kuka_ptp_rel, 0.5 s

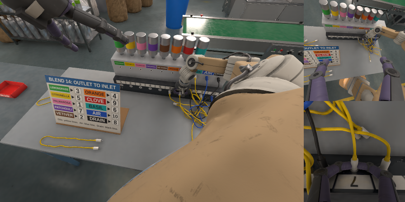R joints 22 62 -37 69 -58 -28 40, 330 -592 51, 14 -18 -97, 82 57 1, 8, tips 0 -13 129, 0 12 131. L joints 138 -10 -105 70 -36 42 -120, 365 -166 555, 11 -57 -82, -83 -51 25, 126, tips 0 75 146, 0 -74 147. Torso joints 662. Base. Head -45 52. Camera 67 -57 704, 43 -43 -79, -71 -71 0

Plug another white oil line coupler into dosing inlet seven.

R: PTP_REL {A1 -0.44, A2 0.23, A3 0.05, A4 0.78, A5 0.35, A6 -0.30, A7 0.44}
R: GRIP(20.4)
R: SET_thumb({thumb_x 0.0, thumb_y -24.9, thumb_z 13.9})
R: SET_index({index_x 0.0, index_y 36.2, index_z 23.8})
L: PTP_REL {A1 0.03, A2 0.11, A3 0.06, A4 0.19, A5 -0.01, A6 -0.08, A7 0.04}
